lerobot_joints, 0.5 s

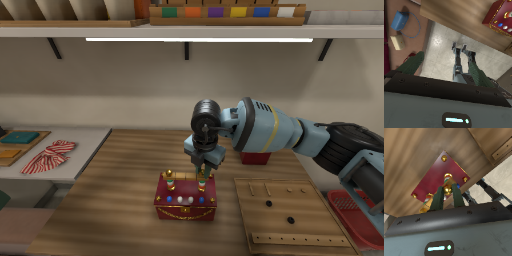R joints 98 26 -80 102 -97 97 -62, 452 -81 998, 0 0 -100, -68 -73 0, 21. L joints 133 69 -75 130 -56 112 -111, 289 301 1205, 0 0 -100, 0 -100 0, 110. Torso joints 474. Base. Head -7 37. Camera 153 -10 1408, 79 -10 -60, -12 -99 0
{"right_j1.pos": 98.5, "right_j2.pos": 25.7, "right_j3.pos": -80.4, "right_j4.pos": 102.2, "right_j5.pos": -96.5, "right_j6.pos": 97.2, "right_j7.pos": -61.7, "right_grip.pos": 19, "left_j1.pos": 132.6, "left_j2.pos": 69.1, "left_j3.pos": -75.2, "left_j4.pos": 130.2, "left_j5.pos": -56.3, "left_j6.pos": 111.9, "left_j7.pos": -111.1, "left_grip.pos": 100, "t1.pos": 474.1, "forward.pos": 0.0, "left.pos": 0.0, "turn_left.pos": 0.0, "pan.pos": -6.9, "tilt.pos": 37.2}

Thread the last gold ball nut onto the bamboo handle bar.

{"right_j1.pos": 96.5, "right_j2.pos": 25.4, "right_j3.pos": -77.9, "right_j4.pos": 102.3, "right_j5.pos": -98.1, "right_j6.pos": 99.1, "right_j7.pos": -4.3, "right_grip.pos": 0, "left_j1.pos": 132.6, "left_j2.pos": 69.1, "left_j3.pos": -75.1, "left_j4.pos": 130.2, "left_j5.pos": -56.3, "left_j6.pos": 111.9, "left_j7.pos": -111.1, "left_grip.pos": 100, "t1.pos": 474.1, "forward.pos": 0.0, "left.pos": 0.0, "turn_left.pos": 0.0, "pan.pos": -7.0, "tilt.pos": 37.2}
